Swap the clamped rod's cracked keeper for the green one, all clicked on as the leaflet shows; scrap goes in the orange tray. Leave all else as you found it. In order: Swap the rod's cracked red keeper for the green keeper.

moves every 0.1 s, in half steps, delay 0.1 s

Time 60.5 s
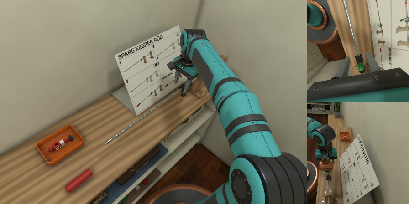C548 R545659427500600500429500570048

R397498393
R397500393
R396500392
R397500391
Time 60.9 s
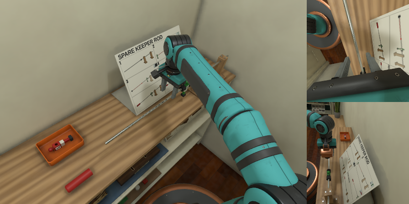C548 R529658411501600500429500570048

R396502392
R396502392
R397502393
R397502393
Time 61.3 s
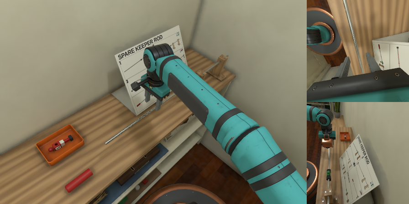C548 R512659394501600500429500570048

R397502393
R396502392
R396502392
R397502391
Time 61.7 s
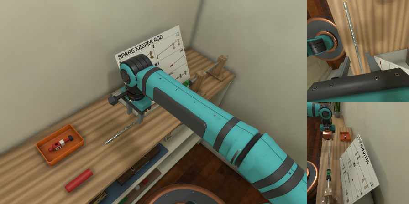C548 R495659377501600500429500570048

R396502392
R396506392499500501500
R397512393
R399526395
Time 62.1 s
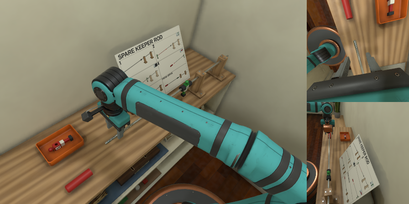C548 R478659360501600501429500570048

R401538398
R406556402
R413572409
R425584422
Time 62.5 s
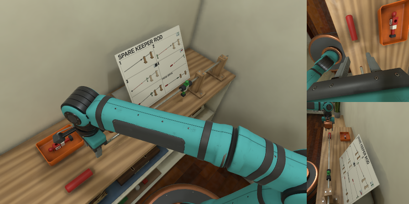C548 R462665343501600501429500570048

R438588435
R458582455
R473572470
R487548487
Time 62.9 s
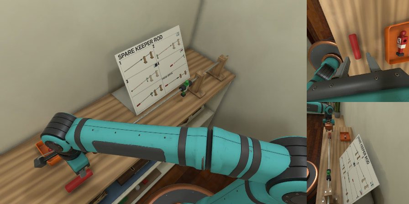C548 R451679332501600500429500570048

hold
hold
R501500499
hold
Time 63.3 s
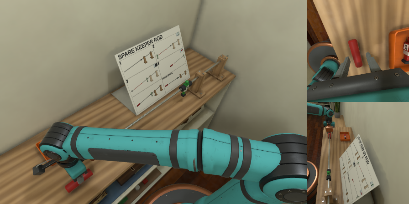C548 R449685330500600500429500570048

hold
R507512496
R510526493
R510536490
R507538493
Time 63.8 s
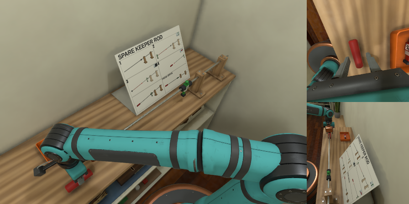C548 R450686330500600500429500570048

R504536496
R503532500
hold
R503510500
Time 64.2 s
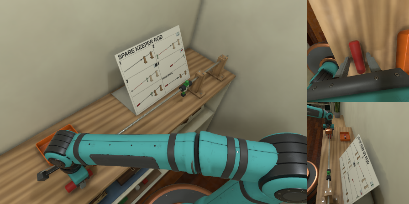C548 R450693329500600500429500570048

hold
hold
hold
R501498499501498501460
